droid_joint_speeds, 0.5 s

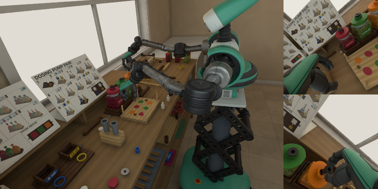R joints 80 12 -52 61 37 -83 36, 677 -76 229, -1 -1 -100, 100 -1 -1, 23, tips 15 26 125, 24 63 125, 6 64 126, -10 43 56, -22 42 51. L joints 114 84 -105 122 71 -65 42, 465 316 206, -1 0 -100, -100 1 1, 38, tips 15 -20 125, 24 -73 125, 7 -73 126, -10 -40 66, -21 -39 60. Torso joints 307. Base. Camera 36 1008 670, 40 -78 -48, -91 -40 -10

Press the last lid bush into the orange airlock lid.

[0.01, -0.01, -0.03, -0.01, 0.00, 0.01, 0.01, 0.91, 0.000, 0.000, 0.000, 0.000, 0.000, 0.000, 0.000, 0.000, 0.000, 0.000, 0.000, 0.000, 0.000, 0.000, 0.000, 0.00, 0.00, 0.00, 0.00, 0.00, 0.00, 0.00, 0.60, 0.000, 0.000, 0.000, 0.000, 0.000, 0.000, 0.000, 0.000, 0.000, 0.000, 0.000, 0.000, 0.000, 0.000, 0.000, 0.000, 0.000, 0.000, 0.000]
